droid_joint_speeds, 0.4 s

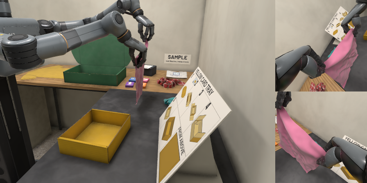R joints 75 35 -57 91 59 -69 62, 662 60 257, -6 26 -96, 98 22 0, 0, tips 16 35 125, 24 49 124, 6 48 125, -13 48 121. L joints 69 72 -43 91 87 -73 6, 670 285 345, 3 4 -100, -88 47 0, 0, tips 16 -36 122, 23 -46 123, 6 -49 124, -13 -48 121. Torso joints 633. Base. Camera 803 -809 444, -15 92 -35, 99 16 1

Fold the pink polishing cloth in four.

[0.23, -0.10, -0.09, -0.16, -0.06, -0.28, 0.07, 1.00, 0.000, 0.000, 0.000, 0.000, 0.000, 0.000, 0.000, 0.000, 0.000, 0.000, 0.000, 0.000, -0.02, -0.02, -0.09, 0.04, -0.27, 0.03, 0.53, 1.00, 0.000, 0.000, 0.000, 0.000, 0.000, 0.000, 0.000, 0.000, 0.000, 0.000, 0.000, 0.000, 0.000, 0.000, 0.000, 0.000]
